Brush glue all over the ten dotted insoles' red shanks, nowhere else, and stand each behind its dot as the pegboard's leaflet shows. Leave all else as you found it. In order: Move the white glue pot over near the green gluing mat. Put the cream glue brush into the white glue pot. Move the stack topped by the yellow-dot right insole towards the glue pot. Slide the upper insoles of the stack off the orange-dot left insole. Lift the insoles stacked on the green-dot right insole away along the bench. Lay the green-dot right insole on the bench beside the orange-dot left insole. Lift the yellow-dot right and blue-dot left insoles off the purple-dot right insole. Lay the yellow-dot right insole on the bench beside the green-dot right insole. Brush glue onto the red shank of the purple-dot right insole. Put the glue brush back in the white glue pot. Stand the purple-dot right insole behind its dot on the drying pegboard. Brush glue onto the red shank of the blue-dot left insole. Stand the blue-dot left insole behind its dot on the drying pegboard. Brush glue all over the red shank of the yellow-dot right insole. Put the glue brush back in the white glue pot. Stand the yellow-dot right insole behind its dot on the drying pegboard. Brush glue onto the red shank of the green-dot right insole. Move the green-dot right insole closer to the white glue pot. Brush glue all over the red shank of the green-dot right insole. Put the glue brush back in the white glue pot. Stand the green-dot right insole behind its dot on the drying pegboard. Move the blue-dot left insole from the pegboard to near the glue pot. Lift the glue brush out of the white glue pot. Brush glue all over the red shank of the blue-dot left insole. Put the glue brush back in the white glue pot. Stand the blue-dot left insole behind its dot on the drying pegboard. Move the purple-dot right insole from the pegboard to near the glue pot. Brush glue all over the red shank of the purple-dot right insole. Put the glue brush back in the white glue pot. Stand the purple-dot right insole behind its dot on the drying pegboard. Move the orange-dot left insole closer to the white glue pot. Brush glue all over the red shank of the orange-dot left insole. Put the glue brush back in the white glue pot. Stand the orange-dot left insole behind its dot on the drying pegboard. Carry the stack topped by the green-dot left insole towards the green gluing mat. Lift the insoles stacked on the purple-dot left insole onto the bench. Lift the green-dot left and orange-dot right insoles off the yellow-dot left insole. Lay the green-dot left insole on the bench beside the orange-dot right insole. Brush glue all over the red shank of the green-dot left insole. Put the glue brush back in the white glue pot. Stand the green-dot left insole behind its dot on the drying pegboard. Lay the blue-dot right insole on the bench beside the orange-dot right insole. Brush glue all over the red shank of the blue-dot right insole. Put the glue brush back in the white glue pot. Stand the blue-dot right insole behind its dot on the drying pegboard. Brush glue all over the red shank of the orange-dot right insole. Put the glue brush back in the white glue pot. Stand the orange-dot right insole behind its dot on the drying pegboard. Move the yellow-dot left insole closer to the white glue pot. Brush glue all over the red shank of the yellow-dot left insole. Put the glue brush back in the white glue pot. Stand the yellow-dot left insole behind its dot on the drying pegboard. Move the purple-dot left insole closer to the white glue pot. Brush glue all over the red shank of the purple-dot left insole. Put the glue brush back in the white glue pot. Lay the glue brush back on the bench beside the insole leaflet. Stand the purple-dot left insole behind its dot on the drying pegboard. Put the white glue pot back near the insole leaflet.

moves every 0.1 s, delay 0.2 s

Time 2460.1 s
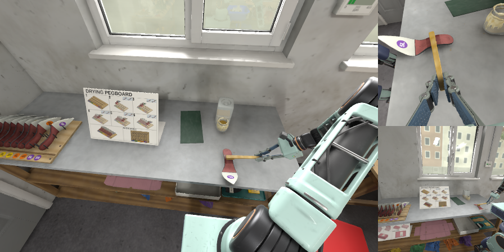C549 R594683352437577508502491600013e602557311 E506549

R515501499
R527500498500500499500
R534500498
R531500498
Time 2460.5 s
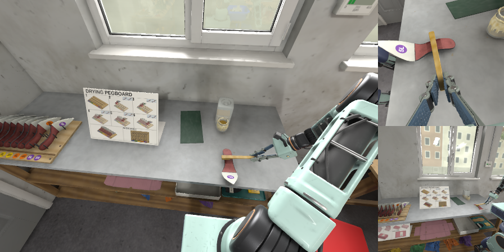C549 R590684352437577508502492600013e601556312 E506549

R505498500
R477497501
R464498502
R466500502
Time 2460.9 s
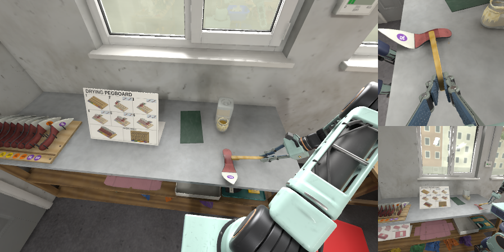C549 R601683352437577508502492600013e604559311 E506549

R481502501
R498502500500500500500
R515502499
R527501499500500499500
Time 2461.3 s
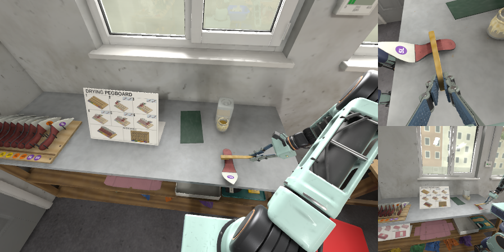C549 R589683352438578508502492600013e600554312 E506549

R534500500
R531499498501501499500
R509499485509501499500
R486499474517500499500
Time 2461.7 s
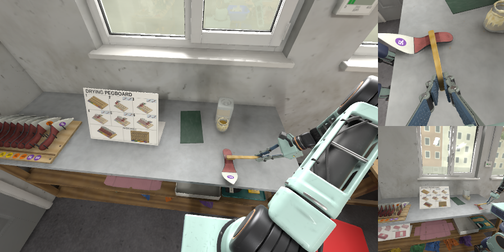C549 R599684352439579508502492600013e603558311 E506549

R484498479514500499500
hold
hold
hold
